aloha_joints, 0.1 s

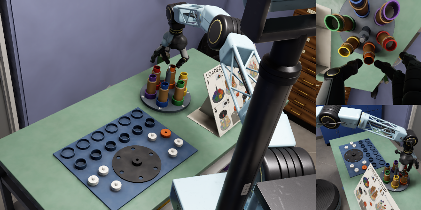R joints 6 70 14 43 -21 63 -42, 1015 -38 1025, 10 -9 -99, 66 75 0, 32, tips 0 -29 176, 30 95 176, 0 27 177, -30 95 176. Torso joints 666. Camera -465 525 2007, 74 -26 -62, -25 -96 10
[0.101, 1.230, 0.250, 0.745, -0.364, 1.094, -0.728, 0.21, 0.000, -0.029, 0.176, 0.030, 0.095, 0.176, 0.000, 0.027, 0.177, -0.030, 0.095, 0.176, 0.666]

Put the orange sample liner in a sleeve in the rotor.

[0.106, 1.135, 0.256, 0.870, -0.350, 1.072, -0.740, 0.33, 0.000, -0.040, 0.176, 0.030, 0.111, 0.167, 0.000, 0.037, 0.177, -0.030, 0.112, 0.167, 0.666]
